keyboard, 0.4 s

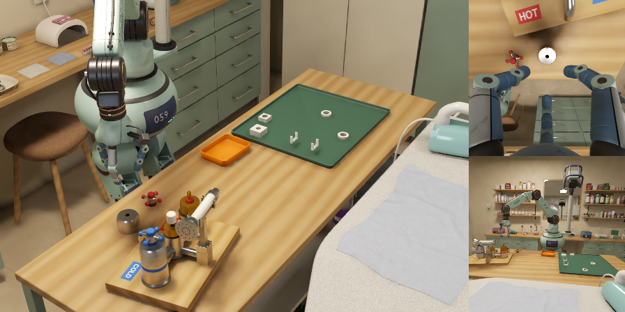R -288 820 1228, 0 100 -1, -91 0 -41, 58, tips 0 -37 146, 32 19 147, -33 19 147. Base. Camera 996, -1 54 84, 100 2 0

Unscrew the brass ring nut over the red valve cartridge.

> d37 r58 s10 e33
